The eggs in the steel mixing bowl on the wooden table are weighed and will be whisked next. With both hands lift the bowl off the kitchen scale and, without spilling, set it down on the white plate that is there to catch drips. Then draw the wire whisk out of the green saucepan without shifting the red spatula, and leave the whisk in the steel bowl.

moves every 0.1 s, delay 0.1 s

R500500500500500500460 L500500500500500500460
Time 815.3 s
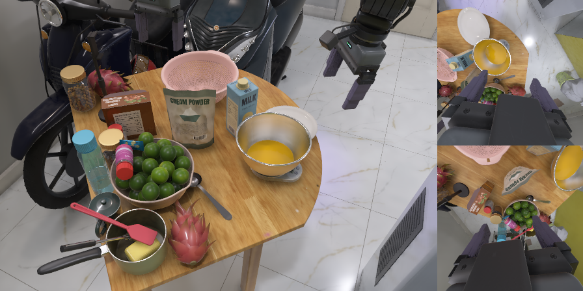C547 R461618453494599485590499456094e537573512 L565617403489599507520509403094e633569461

R502500501500498501460 L501500501499502500460
R506501501500495502460 L503501503498504501460
R513503503500489505460 L506504506497509501500
R519505505501483508470 L510506510495514502460
R525506506501478511500 L513506513492518503473
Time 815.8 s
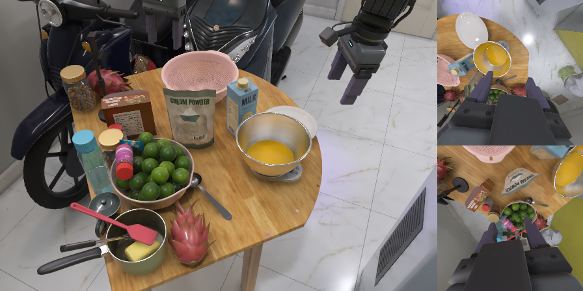C547 R466619454489598484596506471046e542574518 L567618406488599503507504400057e638571465

R529506507500474513500 L515508515491521503500
R532507507500472514500 L515509515490523503500
R532507507501472514500 L515508515488523503500
R532506507501472515500 L515508515487522503500
R532506507501473516500e508491554 L516508515487521502500
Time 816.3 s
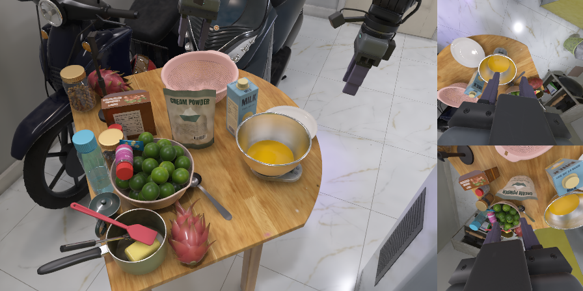C547 R483622458473593476592532523044e557573540 L575622414481597489465482408045e655575478

R533506506501473516500e494487558 L515508515486521502500
R534506506501473516500e483483556 L515508515485521502500
R535506506501473516500e477482549 L514508515485521501500
R537507506501473516500e477482540 L515507515485520500500
R537506506501473516500 L514506515484520500500
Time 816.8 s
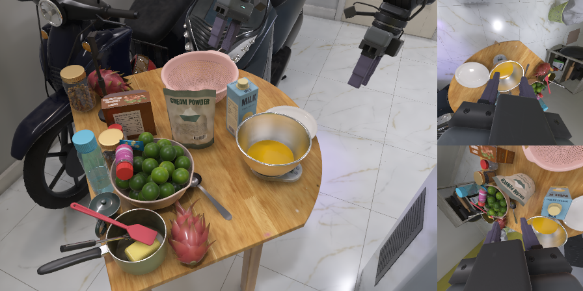C547 R501626461462584462559554561044e549567564 L583626422472592473435461434045e675573481

R537506506502474517500 L514507515483520500500
R537507507502474518500 L515507515483519499500
R537507507503474518500 L515507515483518498500e526486476
R538507507503474517500 L514507515483518497500
R539507507503474517500 L515507514483518495500
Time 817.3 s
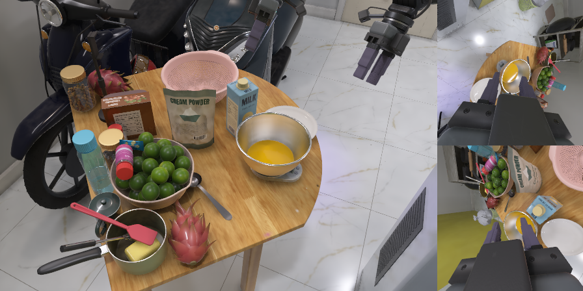C547 R522629465460573445501561579044e543559577 L591630431461581457417448478045e696566467

R539507508504475518500 L515507516483518495500
R540507508504475518500 L515506516482518494500
R541507507505474518500 L515506515482518493500
R541508508506474518500e496500500 L513507516483518493500
R538507507505476516500e496501498 L512506515485516493500
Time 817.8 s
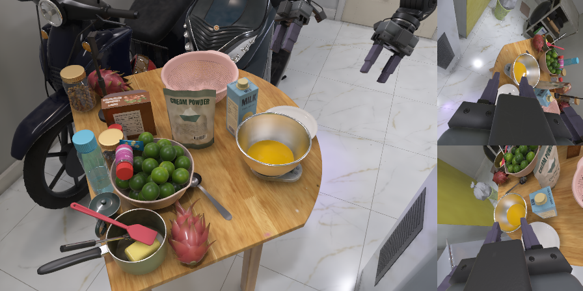C547 R544633470467565432444544570044e542556580 L599634440452570447412459525045e703562465

R534506506505479514500e499502498 L512505513487514493500
R526505505504484511500e501502498 L509504510489511494500
R518504503502490507500e501501498 L506503506493507496500
R509502502502495504500 L502502503497503498500
hold
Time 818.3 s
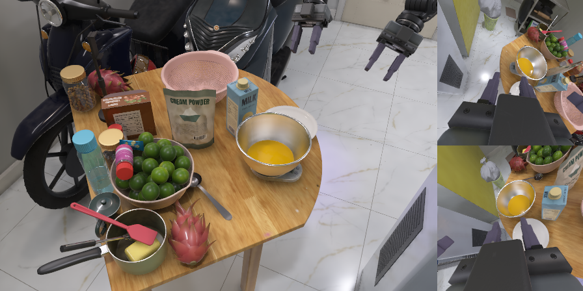C547 R559636473475564428417524550044e542557579 L604636445448564444417476550045e706560466

R500500500
L499500500500500500500
hold
B500501498
B502503493
B504507486
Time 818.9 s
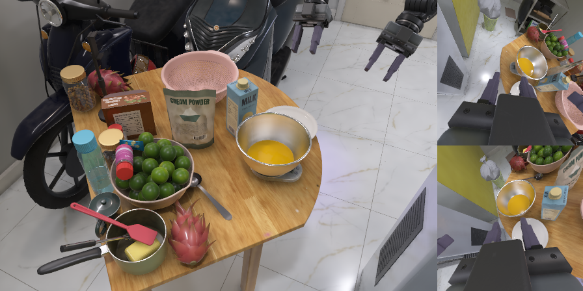C547 R559636473474564428417524551044e542557579 L604636445447564444417476550045e706560466

B506510479
B507513473
B509517467
B511520460
B513522454
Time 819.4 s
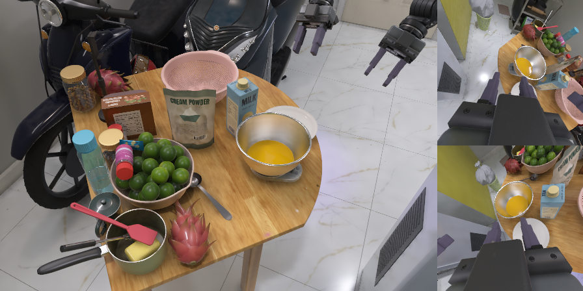C547 R561636471466564431424524560044e556557579 L602636438441564451424476560045e705560446

B514524449
B515527444
B517530439
B519532434
L500499499 B520533430
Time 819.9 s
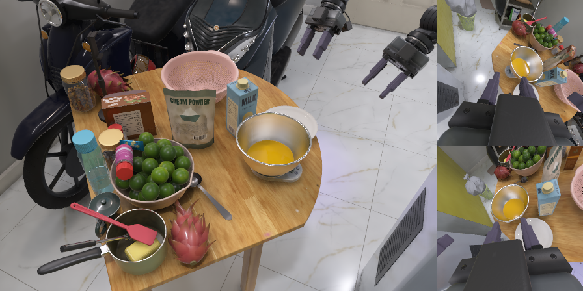C547 R562636468453565440437524574044e576557575 L596636427433564464437476574045e700560419

B521534428
B522536425
B522537422
B523538420
B524538419
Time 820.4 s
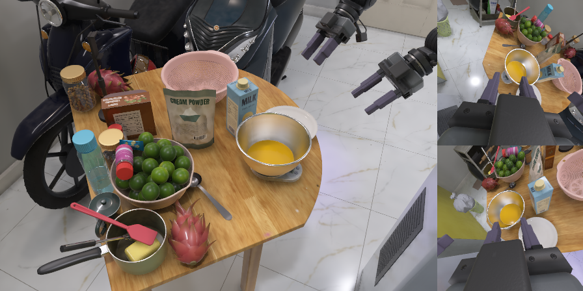C547 R563636462438564456462524589044e607557561 L584636414425564485461476589045e681560376

B524539418
B523539419
B523538419
B523538420
B523537421
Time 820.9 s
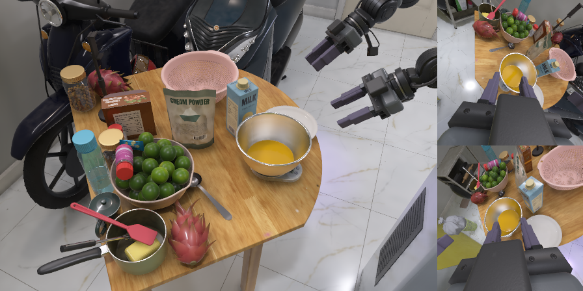C547 R562636456426564480495524597044e640557531 L565636404424564511494476597045e639560332

B522536424
B521535426
B520534430
B519532434
B518530437
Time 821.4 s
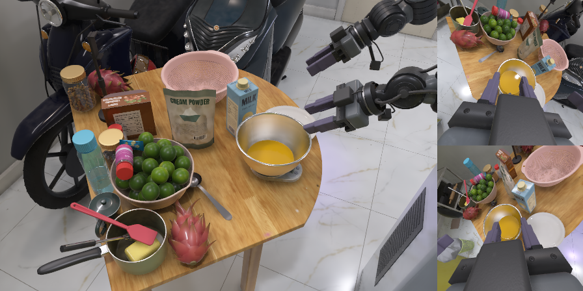C547 R560636452424564499519524595044e653557507 L549636400430564530519476595045e607560313

B517527442
B515525447
B513523453
B511520458
B509517465
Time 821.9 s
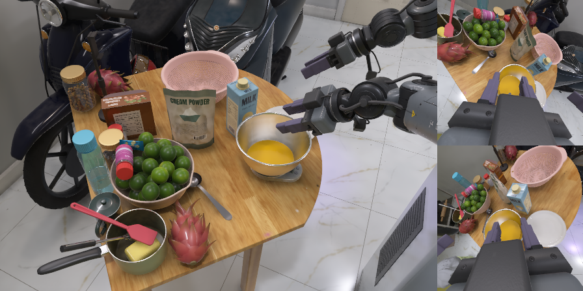C547 R557636449425564515539524589044e660557483 L536636401438564544538476589045e573560304

B508514471
B506511477
B504508484
B502505491
hold
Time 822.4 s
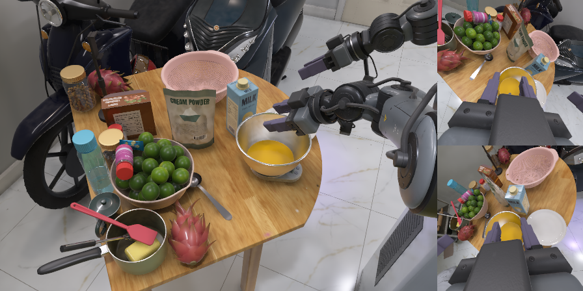C547 R556636448427564522547524585044e662557470 L530636402442564550547476585045e556560302

hold
hold
R500503500 L500503500
R500509500e500509500 L500509500e500509500
R500516500e501517500 L500515500e500517499
